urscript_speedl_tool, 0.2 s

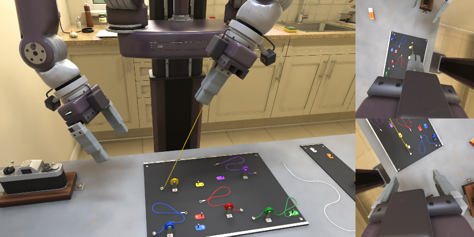R -146 312 416, 47 88 -10, -19 -1 -98, 94. L 57 208 434, -49 87 -9, -19 0 98, 2. Base. Camera 454, 0 52 86, 100 -1 0

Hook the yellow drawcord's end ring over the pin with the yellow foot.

speedl(in_tool([0.001, 0.003, 0.002, 0.00, 0.00, 0.00]), a=5) # right
rq_move(0) # right
speedl(in_tool([-0.222, -0.053, -0.003, 0.02, -0.01, -0.01]), a=5) # left
rq_move(255) # left
set_base([0.000, 0.000, 0.00])
